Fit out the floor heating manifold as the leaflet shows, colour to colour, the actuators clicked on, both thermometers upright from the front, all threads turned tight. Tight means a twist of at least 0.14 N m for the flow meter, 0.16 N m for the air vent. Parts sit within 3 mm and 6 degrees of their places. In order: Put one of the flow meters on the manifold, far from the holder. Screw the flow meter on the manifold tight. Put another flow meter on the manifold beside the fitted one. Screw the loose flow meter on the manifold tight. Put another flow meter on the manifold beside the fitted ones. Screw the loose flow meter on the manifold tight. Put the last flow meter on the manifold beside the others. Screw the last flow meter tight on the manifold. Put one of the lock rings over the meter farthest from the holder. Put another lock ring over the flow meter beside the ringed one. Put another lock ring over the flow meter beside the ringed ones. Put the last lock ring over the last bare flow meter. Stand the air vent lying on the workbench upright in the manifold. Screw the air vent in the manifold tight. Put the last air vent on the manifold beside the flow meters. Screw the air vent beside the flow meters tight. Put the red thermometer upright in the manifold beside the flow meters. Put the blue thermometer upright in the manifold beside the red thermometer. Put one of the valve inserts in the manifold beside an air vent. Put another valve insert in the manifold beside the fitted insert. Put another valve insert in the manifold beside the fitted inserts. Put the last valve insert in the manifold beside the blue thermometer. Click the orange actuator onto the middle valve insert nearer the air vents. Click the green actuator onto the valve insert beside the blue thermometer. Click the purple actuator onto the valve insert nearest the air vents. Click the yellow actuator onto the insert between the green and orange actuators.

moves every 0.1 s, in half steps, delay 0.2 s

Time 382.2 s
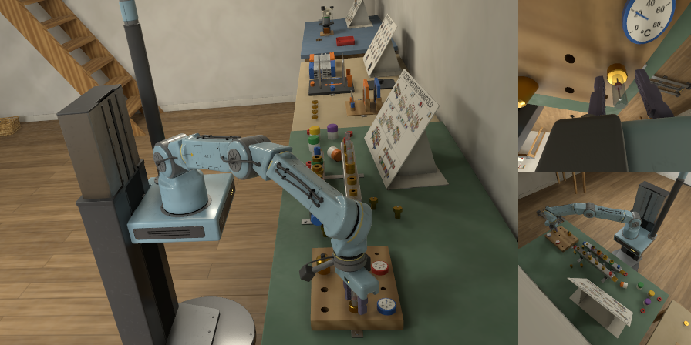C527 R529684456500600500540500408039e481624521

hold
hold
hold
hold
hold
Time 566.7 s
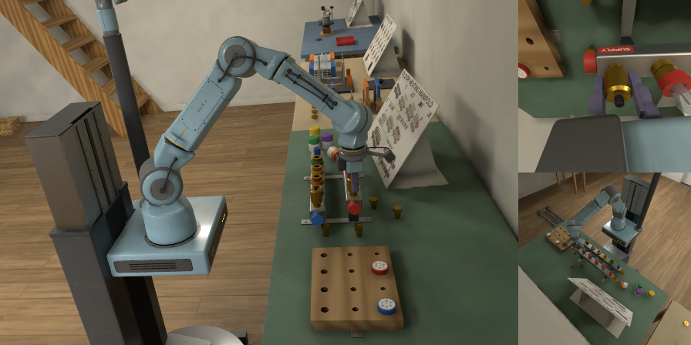C527 R546663537501600500493500600031e480574566

hold
R502500502500498500500
R502500498500484500500
R507500495500466500500
R511500498500436500500
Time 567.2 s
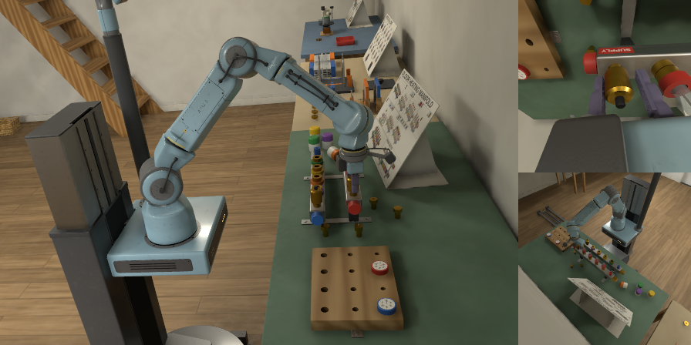C527 R546663537500600500492500600040e481574566

R514502503500406500500
R515500509502392500500
R514500513502388500500
R509500516502388498500
R507500518502386498500
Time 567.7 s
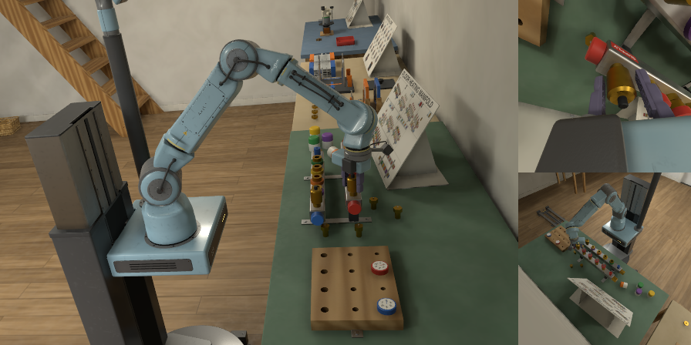C527 R549663537499600500431500572040e481574560

R501500516502388500500
R498500518500388500500
R494498517500388498500
R491498516502388498500
R487500514502386500500e489494465
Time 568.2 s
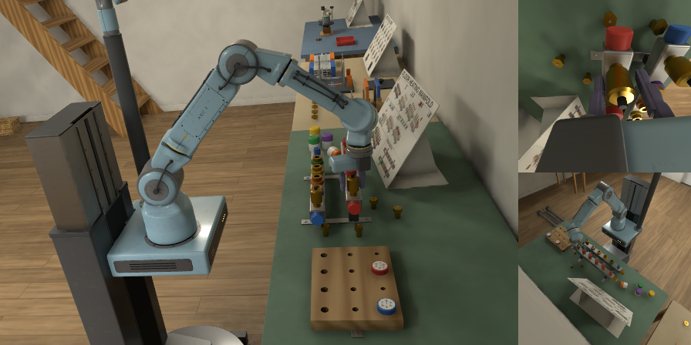C527 R550663542500600500404499474040e480573552

R485502511502388500500
R484500507502388498500
R481498504500388498500
R480498500500388498500
R482500496502388500500
